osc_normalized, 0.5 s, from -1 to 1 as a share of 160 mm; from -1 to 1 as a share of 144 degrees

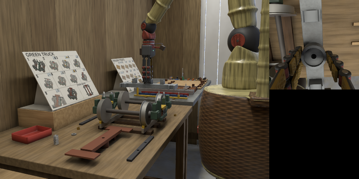R 506 -217 203, 0 1 -100, 0 -100 -1, 50. Base. Camera 62 1103 364, 37 -92 -16, -93 -37 -1

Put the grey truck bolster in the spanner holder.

[-0.011, -0.543, -0.531, 0.001, 0.000, 0.000, 0.42, 0.000, 0.000, 0.000]
